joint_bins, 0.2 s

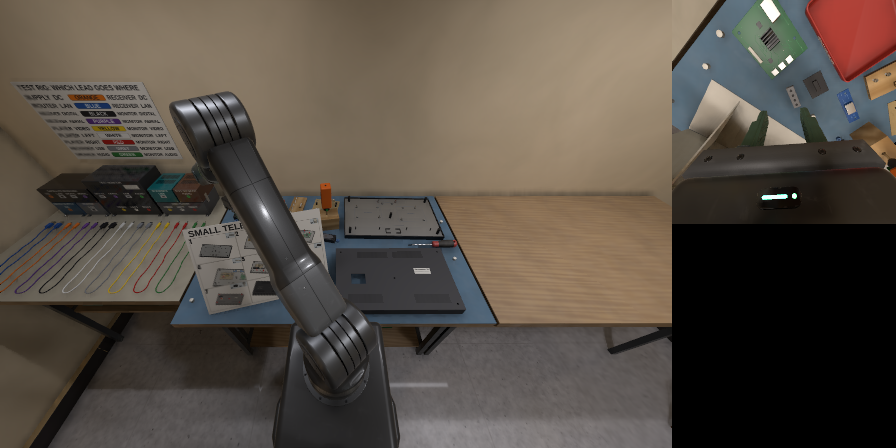R joints -42 51 68 0 61 -15, 546 345 161, 0 -1 -100, 84 -55 0, 46. Torso joints 513. Base. Head 0 45. Camera -87 2 757, 71 0 -71, 0 -100 0

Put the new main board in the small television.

123 153 101 129 130 85 106 128 128 128 128 128 128
